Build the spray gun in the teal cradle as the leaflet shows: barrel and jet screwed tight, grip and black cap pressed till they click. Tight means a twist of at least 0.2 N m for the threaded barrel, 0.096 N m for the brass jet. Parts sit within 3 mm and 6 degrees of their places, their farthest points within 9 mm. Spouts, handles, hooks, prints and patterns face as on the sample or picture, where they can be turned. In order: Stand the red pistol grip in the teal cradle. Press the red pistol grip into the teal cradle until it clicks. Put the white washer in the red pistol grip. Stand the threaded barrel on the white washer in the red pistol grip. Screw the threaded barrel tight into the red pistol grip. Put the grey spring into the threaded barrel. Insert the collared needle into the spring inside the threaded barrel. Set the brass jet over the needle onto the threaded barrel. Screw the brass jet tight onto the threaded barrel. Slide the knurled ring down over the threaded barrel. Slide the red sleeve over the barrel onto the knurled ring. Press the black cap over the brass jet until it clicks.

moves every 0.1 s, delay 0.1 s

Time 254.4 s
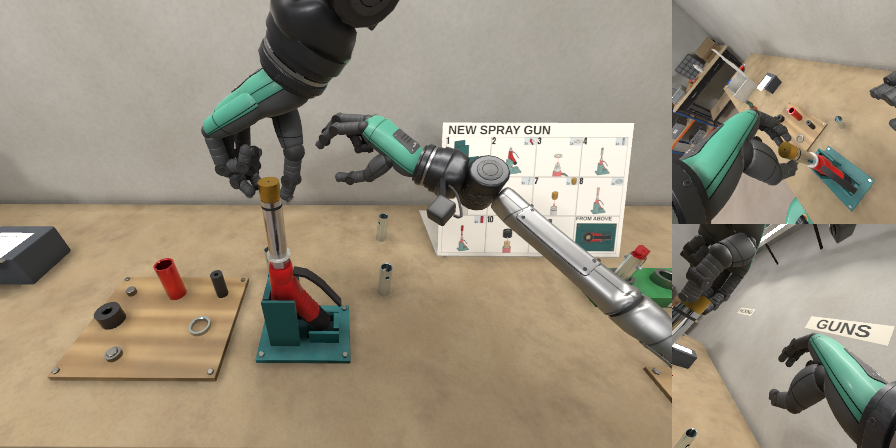C537 R501546364425550543457413525045t515517624i523577625m506577625r490540566l478539559e594568273 L483539328500600501599500488028t515475624i524432626m506432625r490460566l479461560e437483275 E500522

L501500500499466500500t500495500i500505500m500505500e524506508
L500500499500481500500t500495500i500506500m500505500
L500499499500495500500t500496500i500506500m500505500
L500500499500512500500t499500500i499500500m500506500
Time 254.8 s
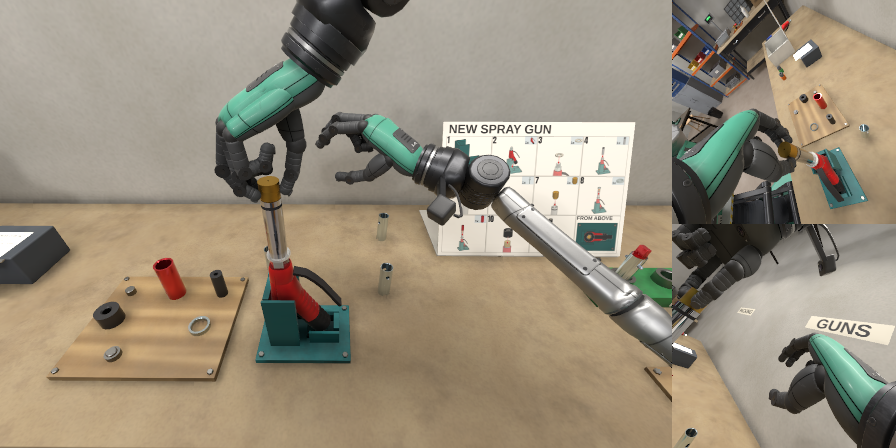C537 R501546364425550543457413525045t515517624i523577625m506577625r490540566l478539559e594568273 L483539328500600500599500511019t515471625i525436626m506437626r490460566l479461560e443485277 E500522

L500500499500526500500t500496499i499503499m500502499
L499500499500539500500t500489497i499507498m500504498r500500498l500500499e475491489
L500500500500548500500t501482495i499511497m500506497r500500497l501500497
L500499501500552500500t501482494m500506497
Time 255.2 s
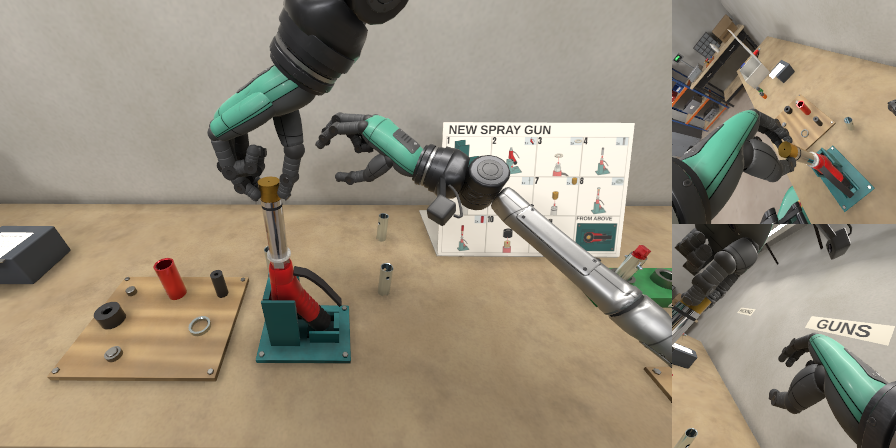C537 R502546364425550543457413525045t515517624i523577625m506577625r490540566l478539559e594568274 L483539328500600500588500453017t514469624i525436626m506438625r490460564l479461558e434483274 E500522

L499499501501552500500t502481494i498511497m500507497r500500497e455502486
L499499501501552500500t503482494i498512496r500500497l501500498
L499499501500553500500i498511496l500500498e452514486
L499499501500553500500r500500497l500500498
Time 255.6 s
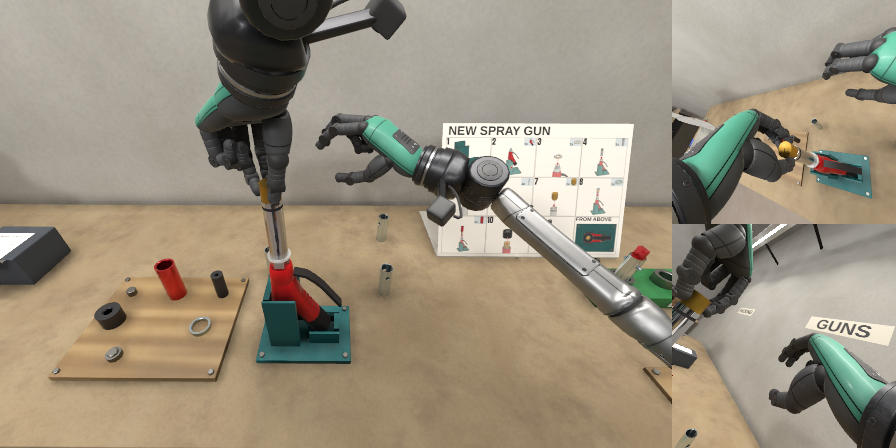C537 R502547364425550543457413525045t515517624i523577625m506577625r490540566l478539559e594568273 L482539328500600500541500409016t514469624i525437626m506439625r490460561l479461555e415486269 E500522

L500499501500552500500t504481494l500500498
L500500502500552500500r500499497l500499498e461529491
L500500501500553500500t503484495i498509497m500505498l500499498
L500500501501553500500t501482494i498510497l500499498
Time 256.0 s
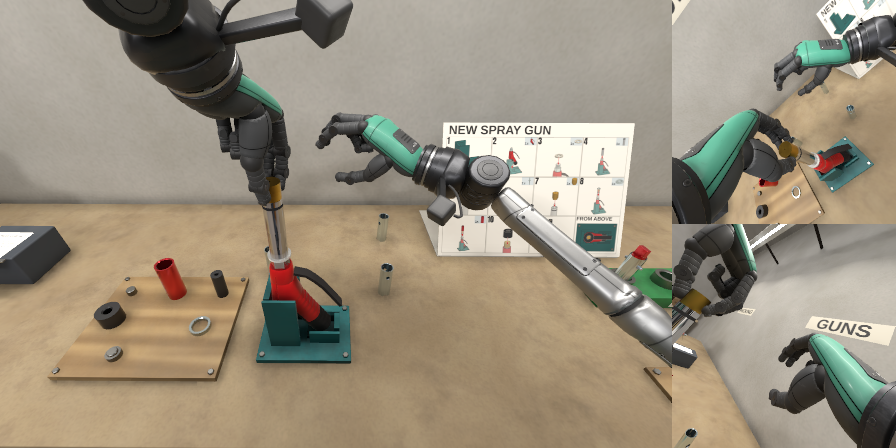C537 R502546364425550543456413525045t515517624i523577625m506577625r490540566l478539559e594568273 L482539328500600499468499405016t518469624i524436626m506440625r490459558l479460553e399497265 E500522

L501500501500553500500t499481494i498512497r499499498
L501501501500553500500t497482494i498513496l500499499e494524509
L502501500500553500500t495482494l500499499
L502501499500553500500t494483494m500502499r500498499
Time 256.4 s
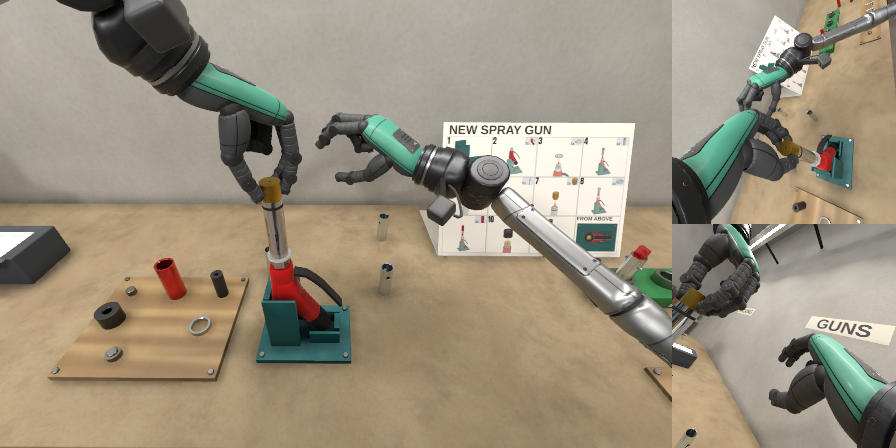C537 R502546364425550543456414525045t515517624i523577625m506577625r490540566l478539559e594568273 L482539329500600500408500461014t519468624i524435626m506443624r490459556l478459551e395508268 E500522

L503501498500554500500e519516526
L502501497500555500500
L502501496500555501500i498516495m500498501
L502501496499554501500e541504529
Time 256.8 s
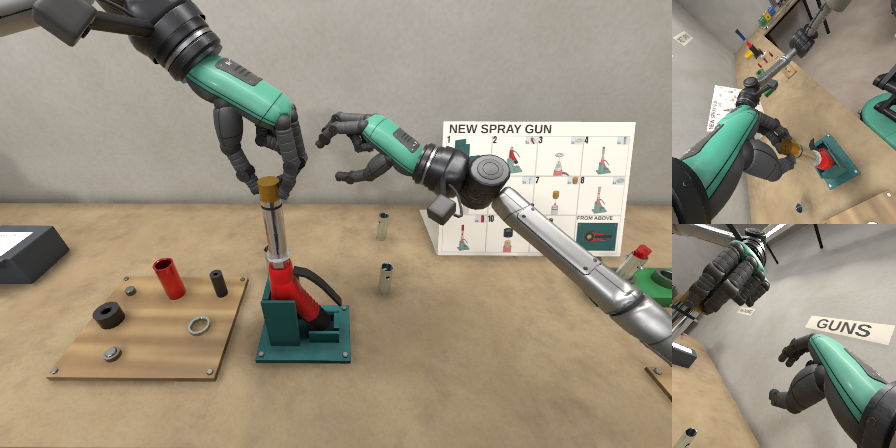C537 R501546364425550543457414525045t515517624i523577625m506577625r490540566l478539559e594568273 L483539329501600501406501535012t514466623i523434626m506444623r490457556l478458551e405514279 E500522

L501500494499553501500e545499526
L500500495500546501500
L499500495500537502500
L498500496500521502500
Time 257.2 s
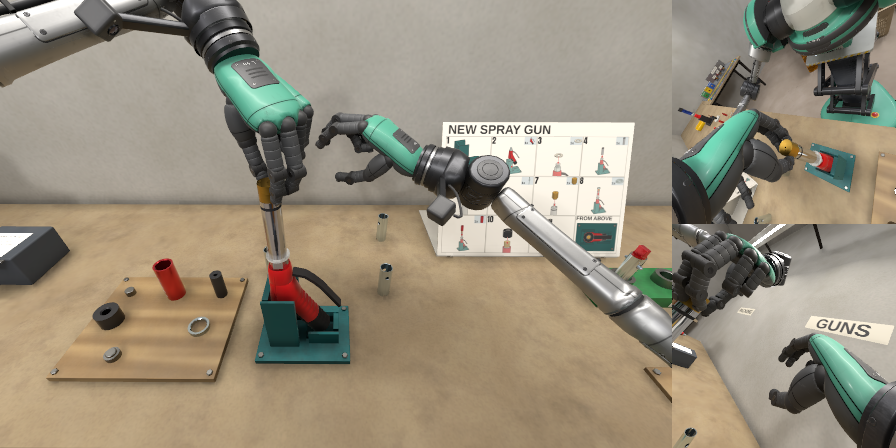C537 R501547364425550543457413525045t515517624i523577625m506577625r490540566l478539559e594568273 L483539329502600500441501581014t515468624i524435626m506443624r490457556l478458551e421514288 E500522

hold
L497500497500502502500
hold
Lt500488497i499511497
Lt500496499i500504499
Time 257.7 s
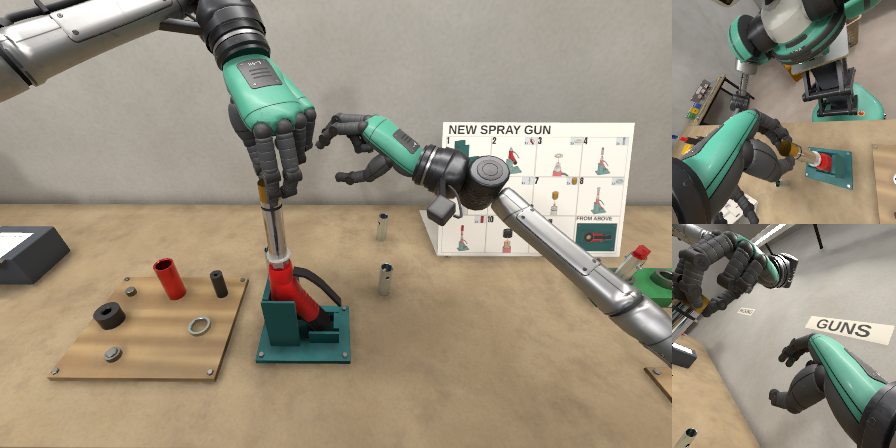C537 R501547364425550543457413525045t515517624i523577625m506577625r490540566l478539559e594568273 L483539329502600500443501582016t514469624i524435626m506441624r490457556l478458551e423514289 E500522

Lt501500500i500499500m500500499
Lt500501500i500498500m500499500
Lt500501500i500497500m500498500
Lt500502500i500497500m500497500
Lt501505500i500495500m500492500r500501501l500501501
Lt501506500i500497500m500490501r500501502l501502503
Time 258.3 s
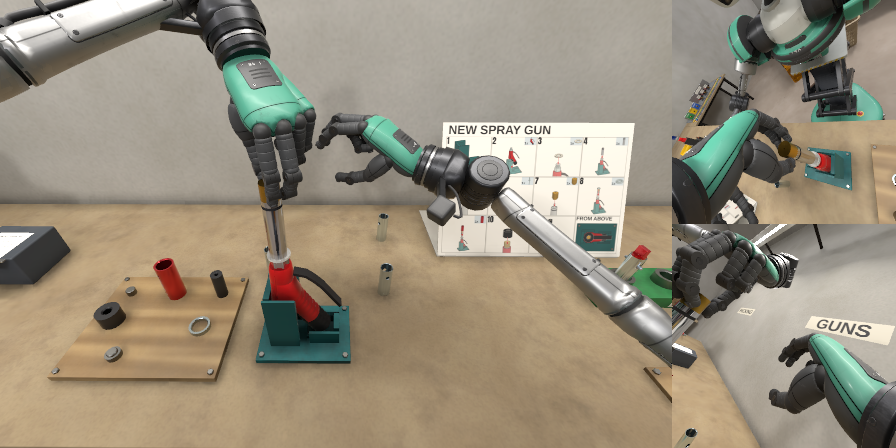C537 R501547364425550543457413525045t515517624i523577625m506577625r490540566l478539559e594568273 L483539328501600500443500582022t514472624i524432626m506438624r490457556l478458551e423514289 E500522

Lt501504500m501492501r500502506l501502505
Li500501499m501497500r500501504
L500500499500498500500m501500500
L500500500500488500500m500501500r500502503l500500502
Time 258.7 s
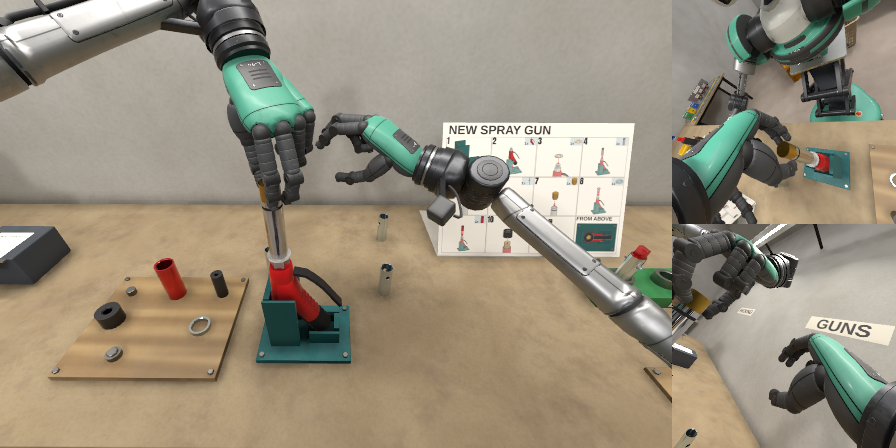C537 R501547364425550543457413525045t515517624i523577625m506577625r490540566l478539559e594568273 L483539328500600500443500582031t515476624i524430625m506429625r490459561l479461556e423514289 E500522

L499500500500474500500r500502503e476497490
L499499500500461500500r500501503l500500502
L498498500500452500500r500500502l500500502
L498499500500447500500e457496473
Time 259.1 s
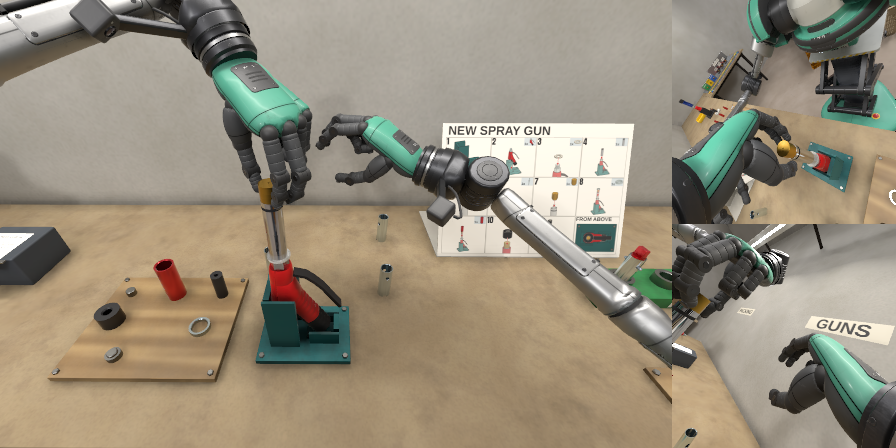C537 R502547365425550543457413525045t515517624i523577625m506577625r490540566l478539559e594568273 L483540329499600500410500544031t515476624i524431625m506430625r490461564l478461558e410514283 E500522

L499499500500448499500t500498500i500502500m500502500r500499502l501500502
L500498499501455499500t500496500i500504500m500505500
L500498499501465499500t500496500e481490479
L500499500501480499500t500496500i500504500m500505500
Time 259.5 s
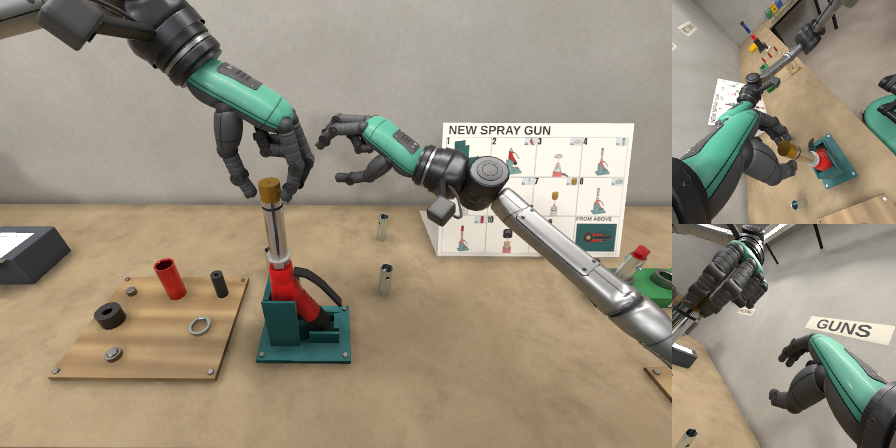C537 R501547364425550543457413525045t515517624i523577625m506577625r490540566l478539559e594568273 L483539328500600500401500487026t515474624i524433625m506433625r490460566l479461560e398511273 E500522

L500500500500494500500t500496500i500504500m500505500
L500500500500511500500i500499500m500505500
L500500500500526500500t500499500m500505500
L500500500500540500500t500497499i499503499m500501499
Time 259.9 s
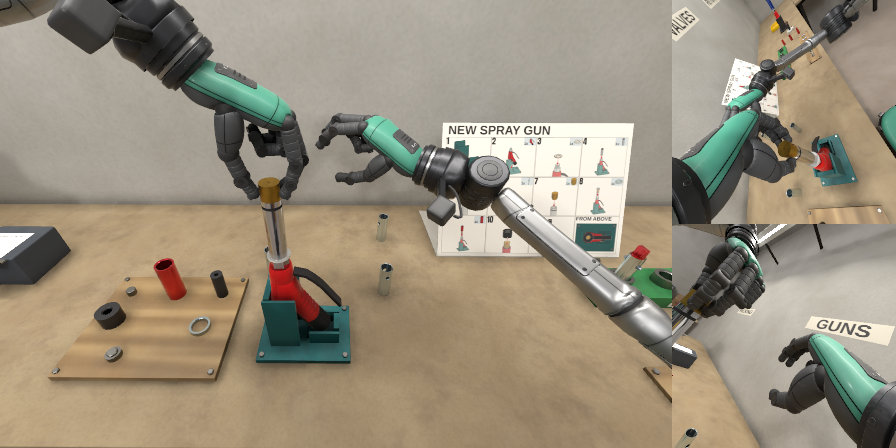C537 R501547364425550543457413525045t515517624i523577625m506577625r490540566l478539559e594568273 L483539329500600500400500492020t515471624i524433625m506438626r490460566l479461560e399512274 E500522

L501500499500548501500t500492498i499507499m500503498r500500497l500500498e532508528
L501501498499552501500t500490497m500504497l500500497e540503528
L501500497499552500500t500489497i499508498m500504498r500500497
L500499497500546500500i499508498r500500497l501500497
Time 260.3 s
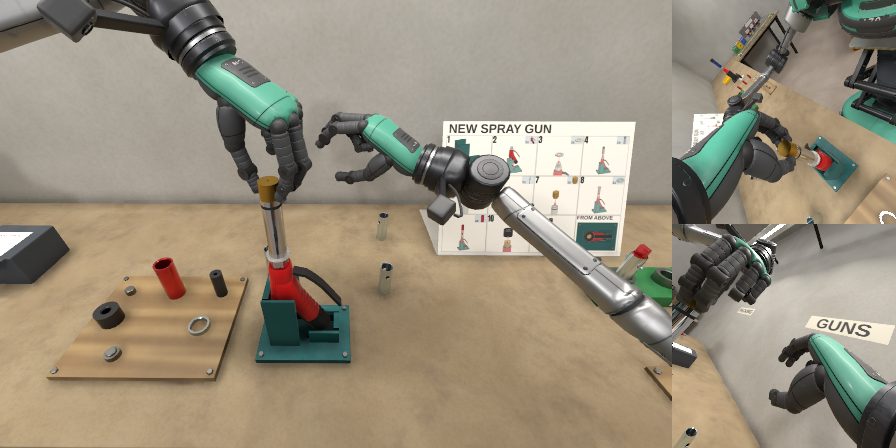C537 R501547364425550543457413525045t515517624i523577625m506577625r490540566l478539559e594568273 L483539329500600500414500551017t516469624i524434626m506440624r490460564l479461558e414514285 E500522

L500500497500536500500t500487496i499509497m500504498r500500497
L499499497500521501500t497485495i499510497r500500497l501499498
Lt497484495i499511497m501501500r500500497l500500498
Lt498483494i499511497m501501500l500500498
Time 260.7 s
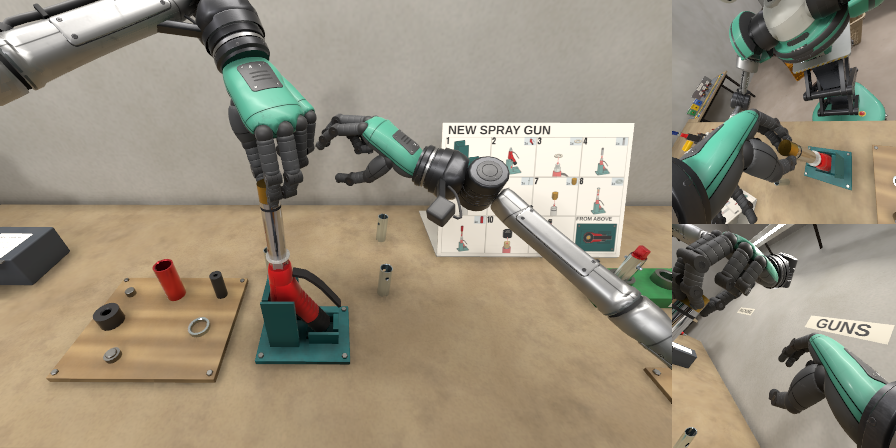C537 R501547364425550543457413525045t515517624i523577625m506577625r490540566l478539559e594568273 L483539329501600500443500582014t517468624i524435625m505443623r490460560l479460555e423515289 E500522

Lr500499497l500500498
Lt499487496i499509498m500501500
Lt500496499i499503499m500501500r500500501l500500501
Lt500501500i500499500m500499500
Lt500501500m500498500
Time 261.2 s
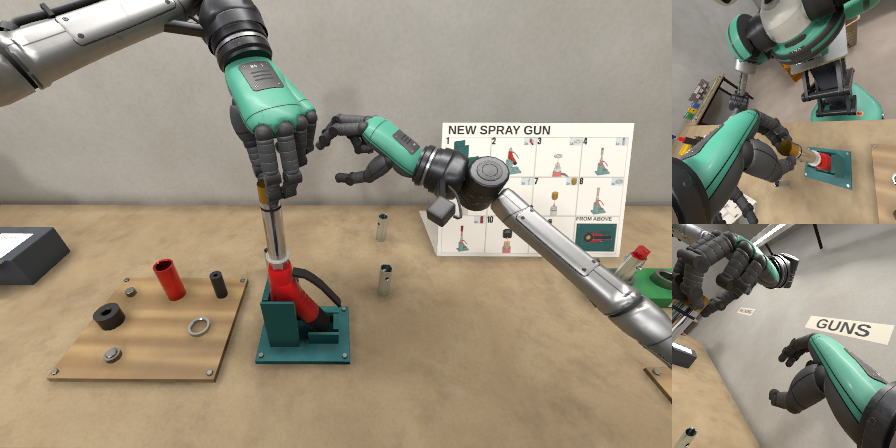C537 R501547364425550543457413525045t515517624i523577625m506577625r490540566l478539559e594568273 L484539329501600500443500582015t517469624i524434625m505444623r491460559l479460553e423515289 E500522

L497499497t500502500i500498500m500497500
Lt500502500i500497500m500496500
Lt500506500i500494500m500491500r500500501l500500501
Lt499508500m501487501r500500503l500500502
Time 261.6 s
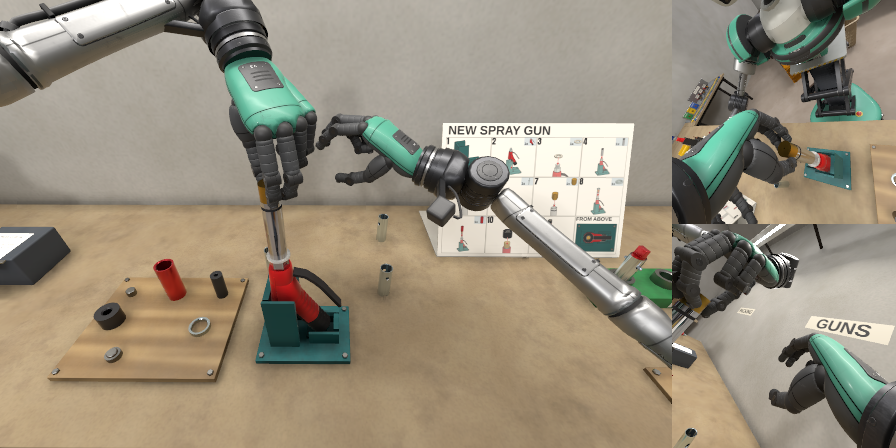C537 R501547364425550543457413525045t515517624i523577625m506577625r490540566l478539559e594568273 L483539329501600500444500583022t516472624i524432625m505440624r491460560l479460554e423515289 E500522

Li500497500m501486501r500500504l501501503
L500499500500500500500t499503500m501492501r499500504
Lm500498501r499500503l500501502
Lm500502501l500500502
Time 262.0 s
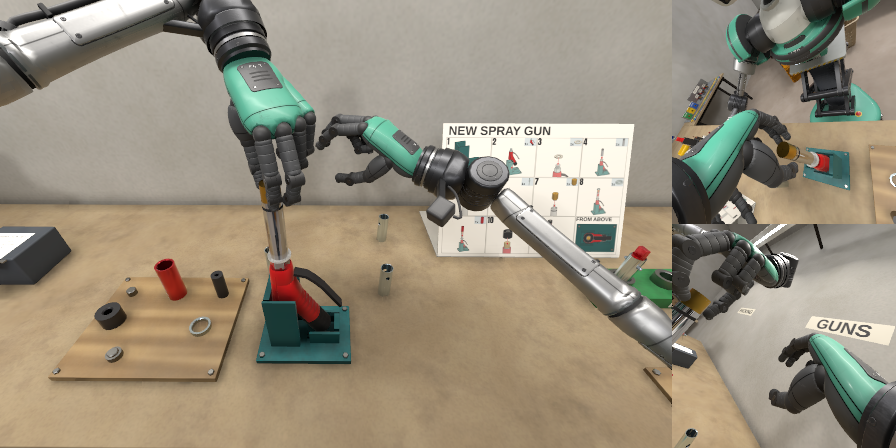C537 R501547364425550543457413525045t515517624i523577625m506577625r490540566l478539559e594568273 L483539328500600500444500583037t516479624i524428626m506426625r490460564l479461557e423515289 E500522

Lr500500502
hold
Ll500500501
L500498500
L500490500e504492500
L498480499500499500500t500503500i500497500m500497500e503487497
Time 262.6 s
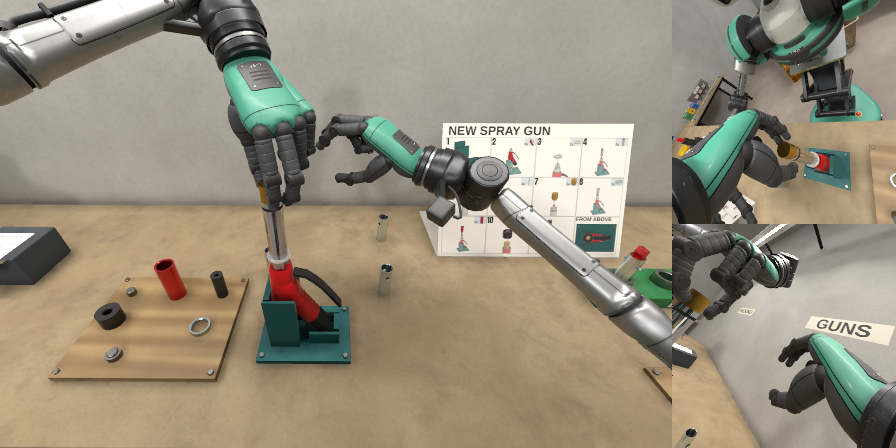C537 R501547364425550543457413525045t515517624i523577625m506577625r490540566l478539559e594568273 L483539329500600500444500583036t515479624i524428626m506428625r490460566l479461560e424514289 E500522

L487473499500492500500t500506500i500494500m500494500
L474473500500484500500
L461485501500475500500
L456499501500468500500
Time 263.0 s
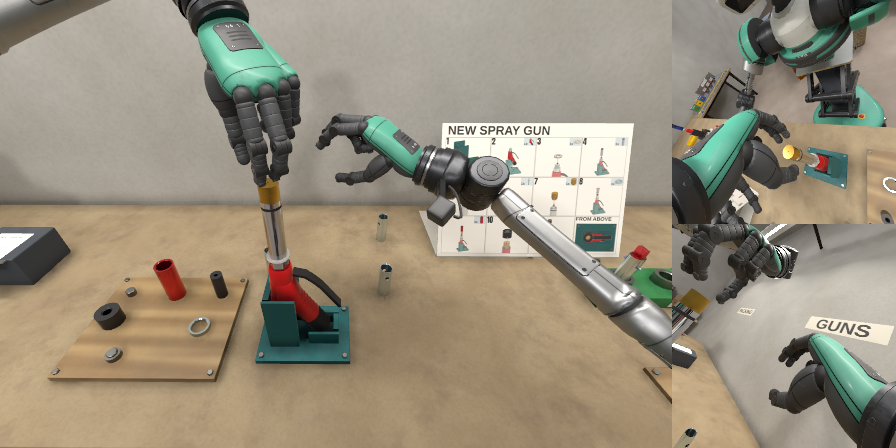C537 R501547364425550543457413525045t515517624i523577625m506577625r490540566l478539559e594568273 L476529329500600500432500573047t515484624i524422626m506422625r490460566l478461560e416510285 E500522

L461512501500465500500e448509471
L470520501500465500500e454510470
L480526500500466500500e459512469
L485530500500465500500e465514469
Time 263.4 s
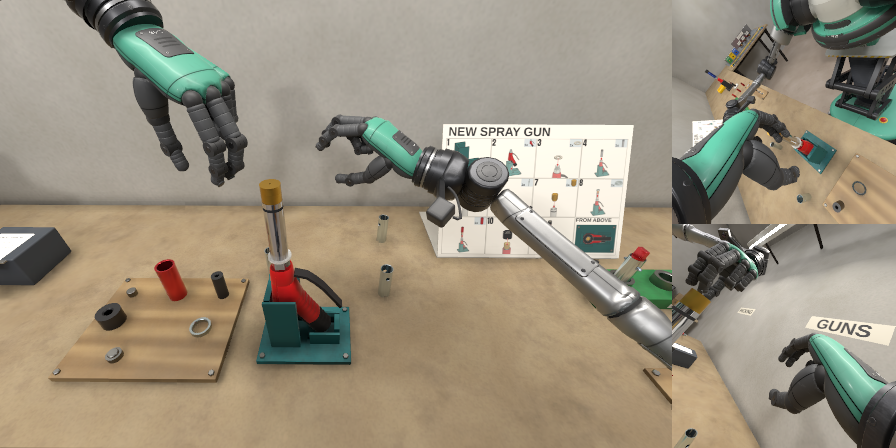C537 R502547365425550543457413525045t515517624i523577625m506577625r490540566l478539559e594568274 L462535330500600500405500532048t515485624i524422626m506422625r490460566l478461560e397515273 E500522

L488532500500465500500e469513469
L489532500500465500500e473512469
L489533500500465500500e477511471
L489532500501465500500
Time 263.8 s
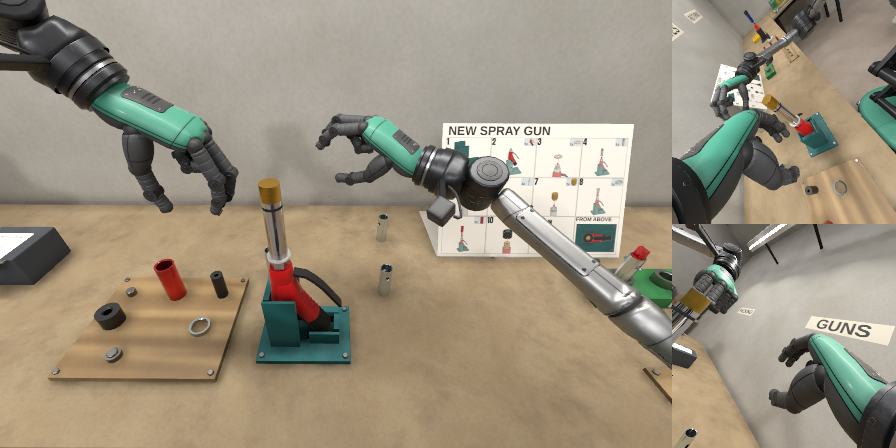C537 R502547364425550543457413525045t515517624i523577625m506577625r490540566l478539559e594568273 L457548330500600500402500482048t515485624i524422626m506422625r490460566l478461560e385520261 E500522

L490531500501465500500
L490531500501465499500
L490531499501465499500
L490530499500465500500
